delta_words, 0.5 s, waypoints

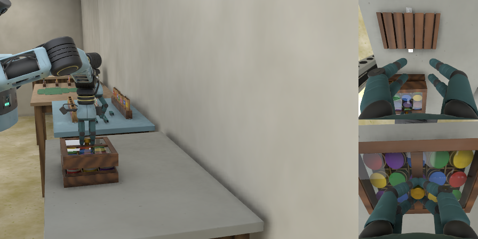R -332 386 1601, -2 100 -2, -26 2 97, 0, tips 19 -5 130, 19 5 131, -19 4 131, -19 -5 131. L -355 342 1872, 1 100 0, 96 -1 27, 42, tips 18 29 131, 19 -29 131, -19 -29 131, -19 29 131. Base. Camera 502, 0 19 98, 100 1 0

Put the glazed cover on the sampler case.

R left 2 down 14 near 5 tipaway 0t499524485i500463471m500463470r500538470 L right 0 tipaway 0 close 1t500500500i500500500m500500500r500500500 B500500500
